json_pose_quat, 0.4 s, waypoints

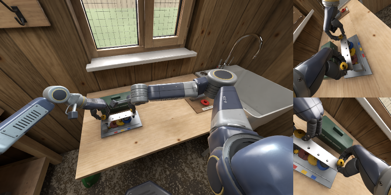R 504 -70 87, -1 -1 -100, 100 6 -1, 19, tips 15 30 124, 23 65 125, 5 63 124, -9 40 60, -21 39 54. L 506 95 87, 0 0 -100, -26 97 0, 19, tips 14 -28 124, 24 -62 126, 6 -61 125, -9 -40 61, -21 -40 55. Base. Head -18 43. Camera 112 -25 554, 69 -23 -69, -31 -95 0
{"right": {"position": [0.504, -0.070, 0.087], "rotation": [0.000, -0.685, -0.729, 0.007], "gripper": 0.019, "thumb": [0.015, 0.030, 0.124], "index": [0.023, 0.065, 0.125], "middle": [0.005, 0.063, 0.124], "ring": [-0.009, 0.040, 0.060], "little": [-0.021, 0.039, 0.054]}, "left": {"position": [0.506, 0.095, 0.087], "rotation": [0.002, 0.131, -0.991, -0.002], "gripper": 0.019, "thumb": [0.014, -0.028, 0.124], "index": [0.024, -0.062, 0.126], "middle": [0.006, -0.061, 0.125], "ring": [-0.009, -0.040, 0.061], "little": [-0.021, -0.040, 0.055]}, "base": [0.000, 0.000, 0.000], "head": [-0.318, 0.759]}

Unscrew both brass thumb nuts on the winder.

{"right": {"position": [0.504, -0.070, 0.088], "rotation": [0.002, -0.426, -0.905, 0.002], "gripper": 0.004, "thumb": [0.018, 0.052, 0.116], "index": [0.022, 0.055, 0.121], "middle": [0.006, 0.055, 0.121], "ring": [-0.010, 0.040, 0.058], "little": [-0.021, 0.040, 0.052]}, "left": {"position": [0.506, 0.094, 0.088], "rotation": [0.001, 0.456, -0.890, 0.001], "gripper": 0.003, "thumb": [0.019, -0.055, 0.114], "index": [0.022, -0.048, 0.121], "middle": [0.006, -0.051, 0.120], "ring": [-0.010, -0.041, 0.057], "little": [-0.021, -0.041, 0.051]}}
